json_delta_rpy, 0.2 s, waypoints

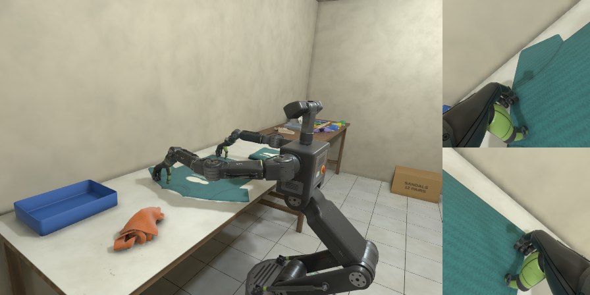R 729 -296 817, 3 0 -100, 100 1 3, 55, tips 15 12 124, 21 82 126, 4 82 125, -12 81 122, -28 82 109. L 721 308 816, 2 0 -100, -100 -2 -2, 54, tips 15 -12 124, 21 -82 126, 4 -82 125, -12 -81 122, -28 -82 109. Base. Camera -375 1332 1438, 54 -80 -27, -82 -57 5

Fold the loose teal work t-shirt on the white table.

{"right": {"position": {"x": 0.0, "y": -0.2, "z": -2.0}, "grip": 0.35, "thumb": {"thumb_x": 1.5, "thumb_y": 18.2, "thumb_z": -2.5}, "index": {"index_x": 0.0, "index_y": -9.3, "index_z": -1.0}, "middle": {"middle_x": 0.0, "middle_y": -5.1, "middle_z": -1.0}, "ring": {"ring_x": 0.0, "ring_y": -4.1, "ring_z": 0.0}, "little": {"little_x": 0.0, "little_y": -3.8, "little_z": 0.0}}, "left": {"position": {"x": 0.0, "y": 0.3, "z": -1.1}, "grip": 0.35, "thumb": {"thumb_x": 1.0, "thumb_y": -17.7, "thumb_z": -2.5}, "index": {"index_x": 0.0, "index_y": 8.7, "index_z": -1.0}, "middle": {"middle_x": 0.0, "middle_y": 4.6, "middle_z": -1.0}, "ring": {"ring_x": 0.0, "ring_y": 4.1, "ring_z": 0.0}, "little": {"little_x": 0.0, "little_y": 3.8, "little_z": 0.0}}, "base": {"forward": -0.1, "left": 0.1, "turn_left": 0.0}}
